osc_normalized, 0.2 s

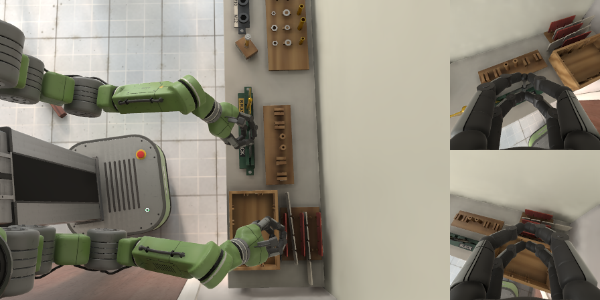R 613 -245 220, 66 11 -74, 17 -99 0, 0, tips 19 -7 146, 18 6 146, -18 7 146, -18 -6 146. L 583 25 142, 57 -36 -74, -53 -85 0, 5, tips 19 9 145, 18 -12 146, -18 -5 145, -18 5 145. Camera 495 -158 1261, 2 14 -99, 99 -14 0

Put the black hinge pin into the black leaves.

[0.000, 0.000, 0.000, 0.000, 0.000, 0.000, 0.99, 0.000, 0.000, 0.000, 0.000, 0.000, 0.000, 0.000, 0.000, 0.000, 0.000, 0.000, 0.000, -0.006, 0.000, -0.004, 0.000, 0.000, 0.000, 1.00, 0.001, 0.129, 0.096, 0.000, -0.175, 0.148, 0.000, -0.163, 0.147, 0.000, 0.166, 0.153]
